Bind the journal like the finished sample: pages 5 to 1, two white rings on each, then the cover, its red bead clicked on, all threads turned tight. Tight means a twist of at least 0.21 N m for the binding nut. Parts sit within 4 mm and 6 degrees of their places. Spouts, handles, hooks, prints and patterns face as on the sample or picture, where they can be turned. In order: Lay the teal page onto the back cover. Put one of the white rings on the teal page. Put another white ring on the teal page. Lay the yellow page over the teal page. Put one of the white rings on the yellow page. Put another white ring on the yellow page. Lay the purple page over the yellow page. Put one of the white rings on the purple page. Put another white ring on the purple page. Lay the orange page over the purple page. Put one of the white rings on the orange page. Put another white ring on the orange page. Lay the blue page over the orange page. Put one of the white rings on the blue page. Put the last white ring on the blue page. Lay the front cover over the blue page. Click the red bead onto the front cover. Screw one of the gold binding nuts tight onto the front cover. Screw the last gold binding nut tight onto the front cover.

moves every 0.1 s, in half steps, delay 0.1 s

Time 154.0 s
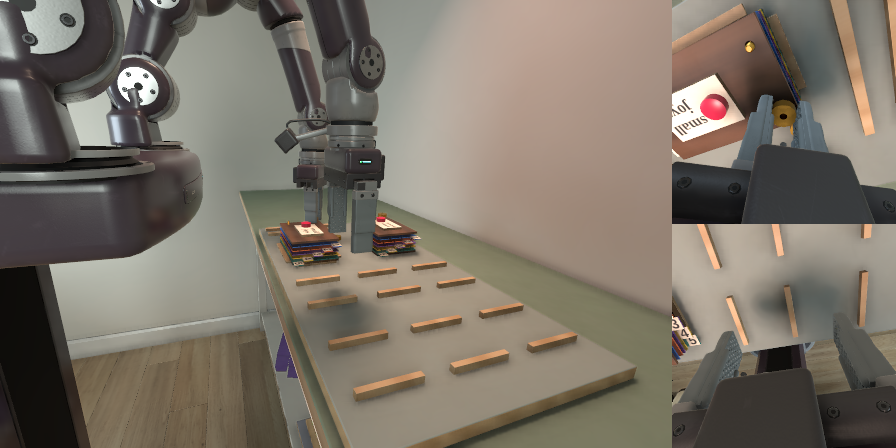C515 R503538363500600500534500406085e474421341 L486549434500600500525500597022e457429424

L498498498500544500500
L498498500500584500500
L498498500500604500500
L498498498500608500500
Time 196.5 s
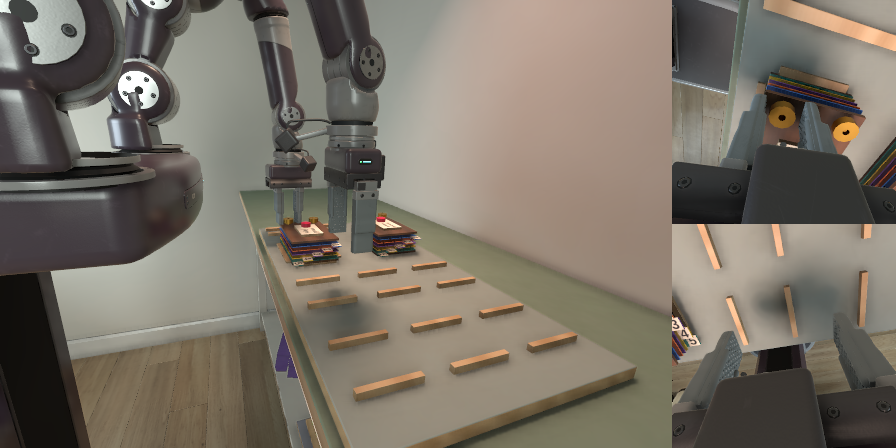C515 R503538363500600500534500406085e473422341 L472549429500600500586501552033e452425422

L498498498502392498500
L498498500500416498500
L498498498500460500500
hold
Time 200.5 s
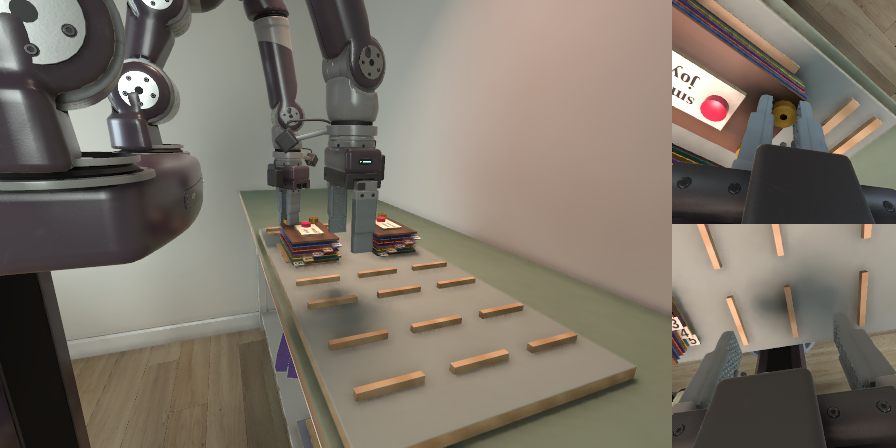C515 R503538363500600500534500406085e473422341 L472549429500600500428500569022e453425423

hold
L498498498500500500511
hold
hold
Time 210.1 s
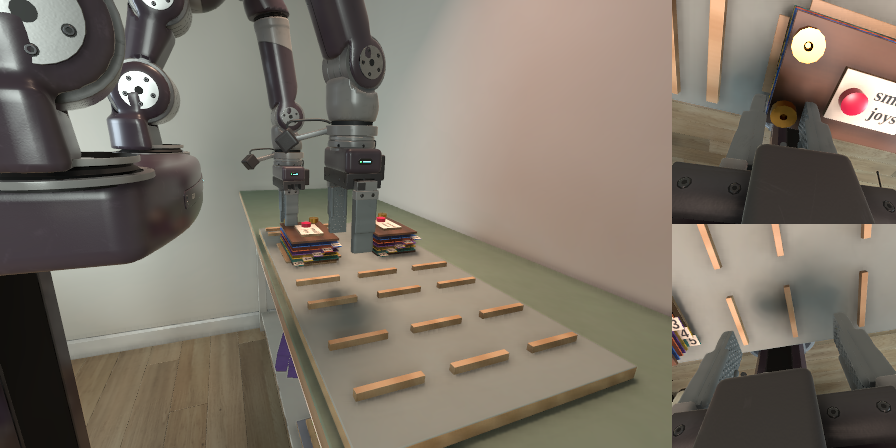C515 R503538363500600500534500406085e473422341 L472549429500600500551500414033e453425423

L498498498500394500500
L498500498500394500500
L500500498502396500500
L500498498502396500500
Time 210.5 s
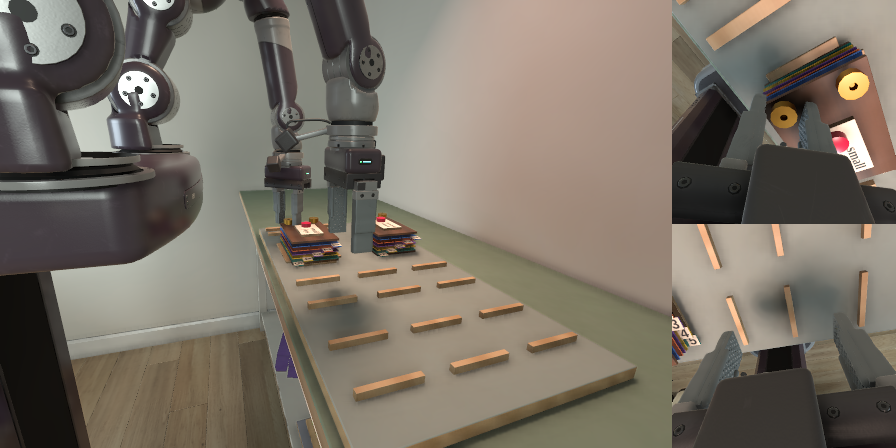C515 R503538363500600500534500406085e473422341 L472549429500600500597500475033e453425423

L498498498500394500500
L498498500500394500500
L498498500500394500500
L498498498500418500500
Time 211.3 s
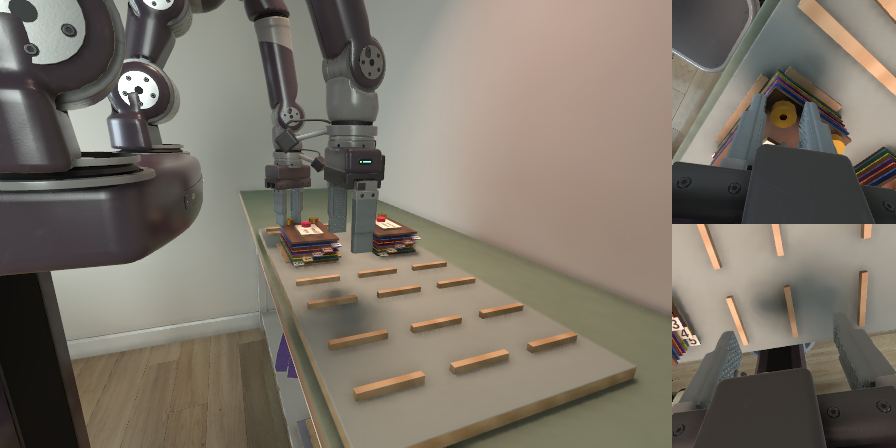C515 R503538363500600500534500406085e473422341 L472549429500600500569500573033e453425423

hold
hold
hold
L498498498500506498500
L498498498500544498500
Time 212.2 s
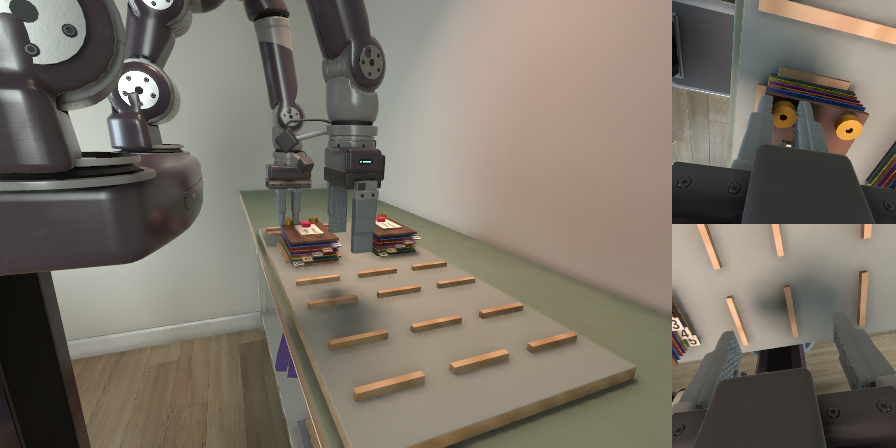C515 R503538363500600500534500406085e473422341 L472549429500600500593500537022e453425422

L500498500500610500500
L498498498498612500500
L498498498498612500500
L498498498498612500500
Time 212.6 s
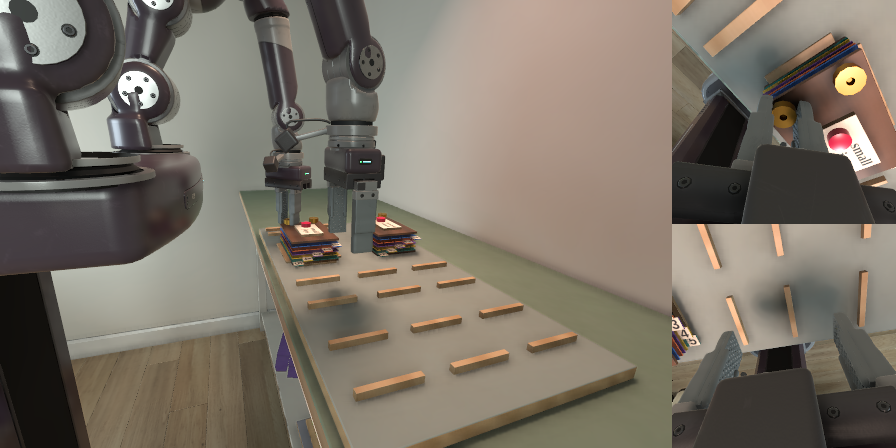C515 R503538363500600500534500406085e473422341 L472549429500600500586500449022e453425422

L498498498498612500500
L498498498498614500500
L498498498500614500500
L498498498500614500500
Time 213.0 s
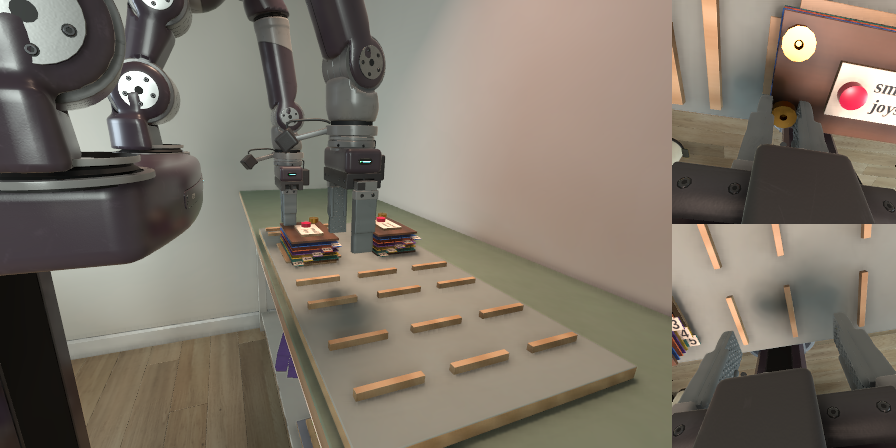C515 R503538363500600500534500406085e473422341 L472549429500600500522500403022e453425422

L498498498500616500500
L498498500500618502500
L498498498500618502500
L500498498500618500500
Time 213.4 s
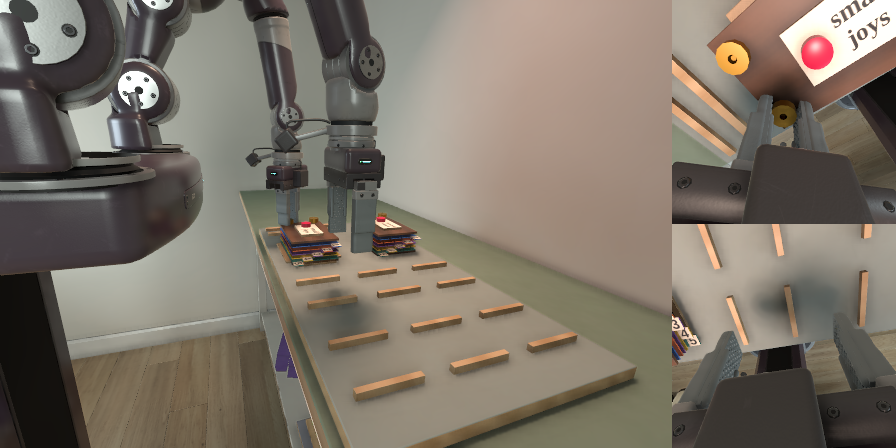C515 R503538363500600500534500406085e473422341 L472549429500600500445500416023e453425423

L500498498500610500500
L498498498500572500500
hold
hold
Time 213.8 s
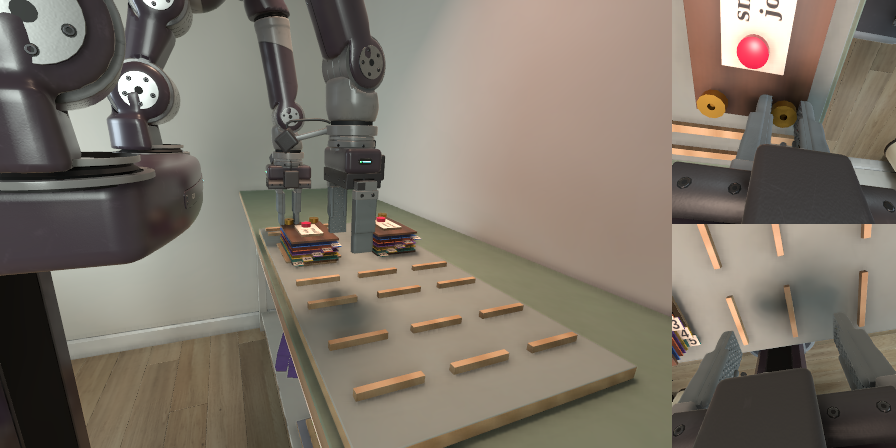C515 R503538363500600500534500406085e473422341 L472549429500600500404500471023e453425422

hold
L498498498500504500514
hold
hold
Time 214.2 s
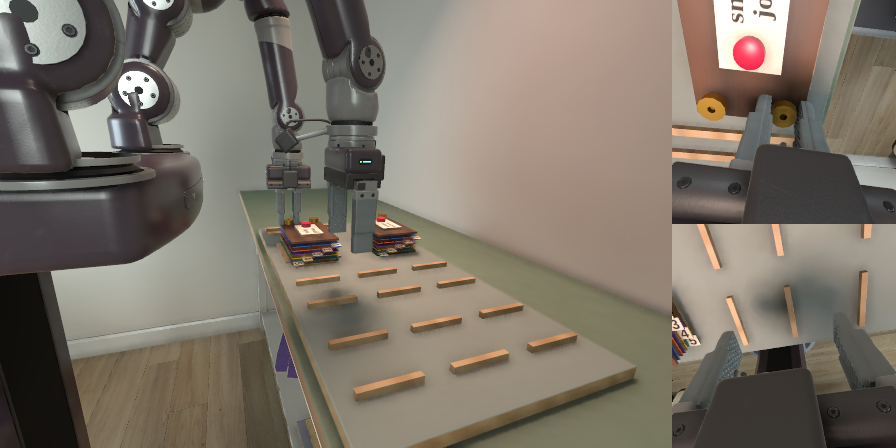C515 R503538363500600500534500406085e473422341 L472549429500600500404500473036e453425422

hold
L500490500
L500474500
L496458504500496500500
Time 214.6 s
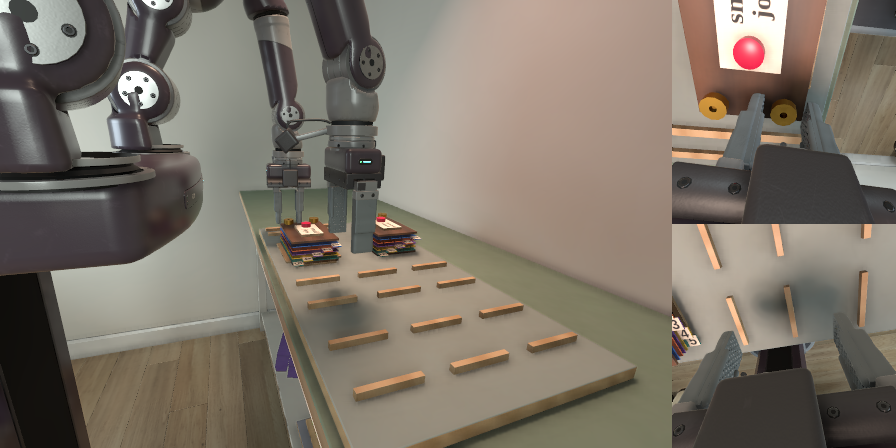C515 R503538363500600500534500406085e473422341 L472548429500600500403500474036e453425422

L491448515500488500500
L487454527500478500500
L484472540500470500500
L483486546500464500500
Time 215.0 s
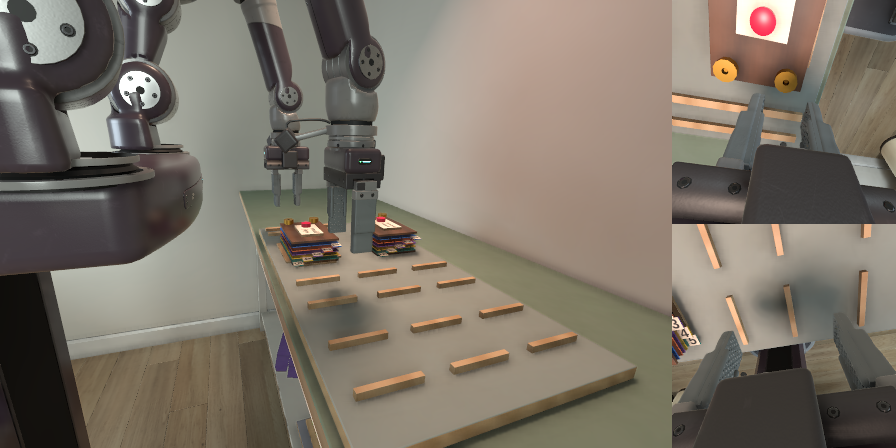C515 R503538362500600500534500406085e473422341 L470538434500600500407500463036e445418422

L483490550500462500500
L481490550500460500500
L479490548500460502500
L479490548502462502500
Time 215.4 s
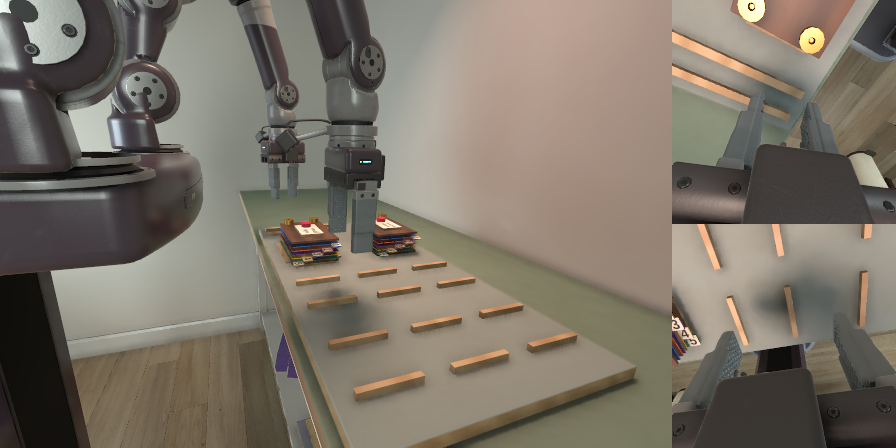C515 R503538363500600500534500406085e473422341 L467536444501600499421500438036e440417427

L481490548502462500500
L484490540502468500500
L489492529502476502500
L494496517500486502500
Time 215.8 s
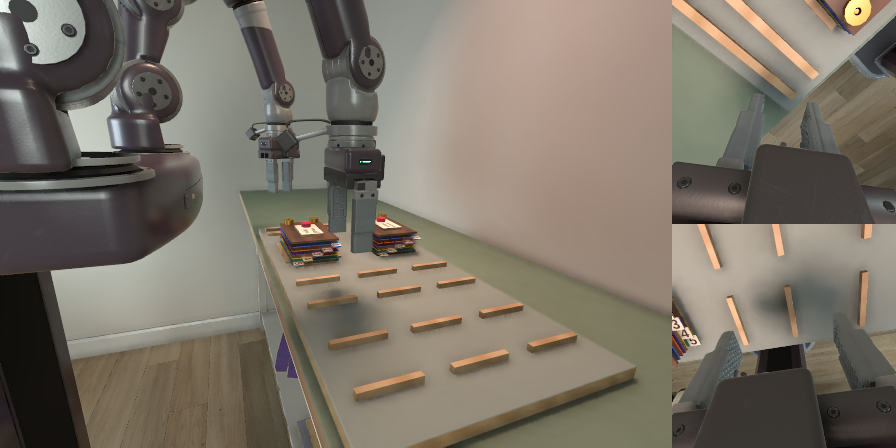C515 R503538363500600500534500406085e473422341 L463534454500600500439500421036e437417431

hold
hold
L498498498502500500500
hold
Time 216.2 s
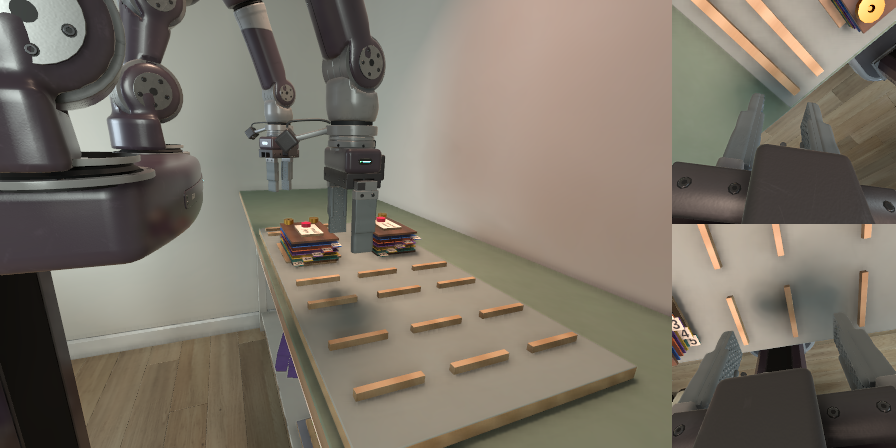C515 R503538363500600500534500406085e473422341 L463534455500600500442500418036e437417432

hold
hold
hold
hold
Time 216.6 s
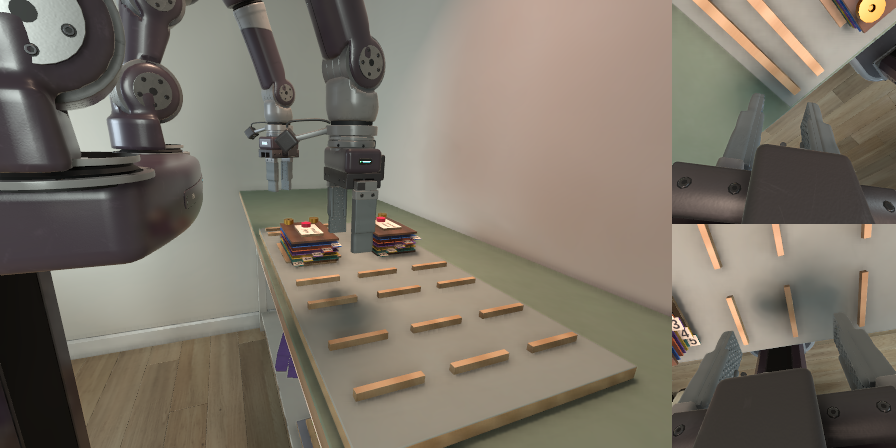C515 R503538363500600500534500406085e473422341 L463534455500600500443500418036e437417432

hold
hold
hold
hold
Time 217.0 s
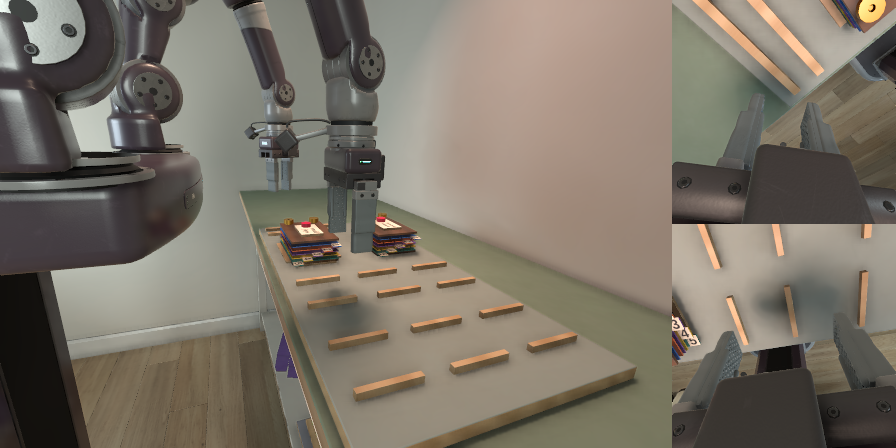C515 R503538363500600500534500406085e473422341 L463534455500600500442500418036e437417432

done
